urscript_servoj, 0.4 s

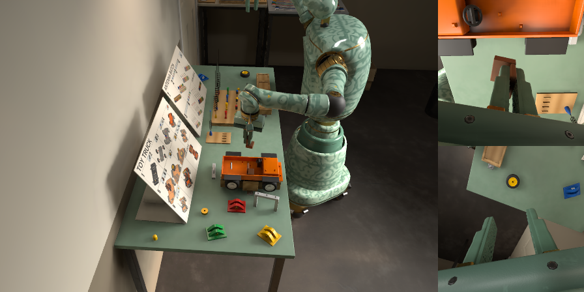R joints 153 36 -103 89 -103 140 -125, 449 -201 408, -1 -1 -100, 82 57 -1, 40. L joints 141 82 -124 89 133 -114 120, 455 544 150, 1 -1 -100, 97 -24 1, 6. Torso joints 230. Base. Camera 503 1560 1017, 5 -75 -66, -100 -7 0
servoj([2.6761, 0.6340, -1.8061, 1.5491, -1.8047, 2.4401, -2.1738]) # right
rq_move(162) # right
servoj([2.4598, 1.4241, -2.1661, 1.5519, 2.3286, -1.9918, 2.0899]) # left
rq_move(241) # left
set_torso([0.230])
set_base([0.000, 0.000, 0.0000])

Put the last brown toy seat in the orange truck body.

servoj([2.6764, 0.6340, -1.8070, 1.5489, -1.8050, 2.4406, -2.1748]) # right
servoj([2.3734, 1.4112, -2.1632, 1.3243, 2.2731, -1.9072, 2.0612]) # left
rq_move(255) # left
